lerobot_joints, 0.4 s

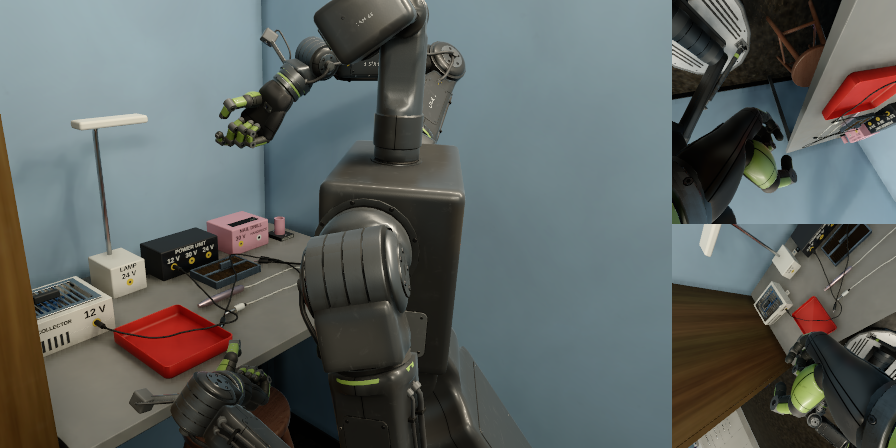R joints 27 123 12 139 -53 43 -26, 343 -173 457, 52 83 -19, 38 -43 -82, 20, tips 16 23 107, 17 71 108, 6 44 74, -10 40 66, -21 39 60. L joints -16 13 -17 130 65 -79 128, 259 -32 98, 11 -97 19, 12 20 97, 14, tips 17 -27 106, 17 -67 107, 7 -44 74, -10 -41 66, -22 -39 59. Torso joints 425. Base. Camera -28 733 624, 16 -93 -33, -98 -18 2
{"right_j1.pos": 27.4, "right_j2.pos": 123.5, "right_j3.pos": 12.0, "right_j4.pos": 139.2, "right_j5.pos": -53.1, "right_j6.pos": 43.5, "right_j7.pos": -26.4, "right_grip.pos": 20, "right_thumb_x.pos": 16.4, "right_thumb_y.pos": 22.7, "right_thumb_z.pos": 106.6, "right_index_x.pos": 16.7, "right_index_y.pos": 71.1, "right_index_z.pos": 107.7, "right_middle_x.pos": 5.9, "right_middle_y.pos": 43.6, "right_middle_z.pos": 73.9, "right_ring_x.pos": -9.8, "right_ring_y.pos": 40.1, "right_ring_z.pos": 65.9, "right_little_x.pos": -21.3, "right_little_y.pos": 39.2, "right_little_z.pos": 60.0, "left_j1.pos": -15.5, "left_j2.pos": 12.8, "left_j3.pos": -16.7, "left_j4.pos": 129.8, "left_j5.pos": 65.1, "left_j6.pos": -79.4, "left_j7.pos": 128.4, "left_grip.pos": 15, "left_thumb_x.pos": 17.0, "left_thumb_y.pos": -26.6, "left_thumb_z.pos": 106.2, "left_index_x.pos": 17.4, "left_index_y.pos": -67.4, "left_index_z.pos": 107.5, "left_middle_x.pos": 6.7, "left_middle_y.pos": -44.0, "left_middle_z.pos": 73.6, "left_ring_x.pos": -9.7, "left_ring_y.pos": -40.6, "left_ring_z.pos": 65.8, "left_little_x.pos": -21.7, "left_little_y.pos": -39.2, "left_little_z.pos": 59.0, "t1.pos": 424.8, "forward.pos": 0.0, "left.pos": 0.0, "turn_left.pos": 0.0}

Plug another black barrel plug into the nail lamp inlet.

{"right_j1.pos": 26.5, "right_j2.pos": 114.4, "right_j3.pos": -8.9, "right_j4.pos": 137.4, "right_j5.pos": -28.9, "right_j6.pos": 20.7, "right_j7.pos": -3.7, "right_grip.pos": 21, "right_thumb_x.pos": 16.4, "right_thumb_y.pos": 22.5, "right_thumb_z.pos": 106.7, "right_index_x.pos": 16.6, "right_index_y.pos": 70.9, "right_index_z.pos": 107.7, "right_middle_x.pos": 5.8, "right_middle_y.pos": 43.9, "right_middle_z.pos": 73.1, "right_ring_x.pos": -9.8, "right_ring_y.pos": 40.1, "right_ring_z.pos": 66.0, "right_little_x.pos": -21.0, "right_little_y.pos": 39.3, "right_little_z.pos": 60.0, "left_j1.pos": -15.5, "left_j2.pos": 12.8, "left_j3.pos": -16.8, "left_j4.pos": 129.7, "left_j5.pos": 65.1, "left_j6.pos": -79.3, "left_j7.pos": 128.3, "left_grip.pos": 15, "left_thumb_x.pos": 17.3, "left_thumb_y.pos": -26.0, "left_thumb_z.pos": 106.3, "left_index_x.pos": 17.4, "left_index_y.pos": -67.5, "left_index_z.pos": 107.4, "left_middle_x.pos": 6.7, "left_middle_y.pos": -44.0, "left_middle_z.pos": 73.3, "left_ring_x.pos": -9.8, "left_ring_y.pos": -40.8, "left_ring_z.pos": 65.3, "left_little_x.pos": -21.4, "left_little_y.pos": -39.3, "left_little_z.pos": 58.6, "t1.pos": 425.1, "forward.pos": 0.0, "left.pos": 0.0, "turn_left.pos": 0.0}
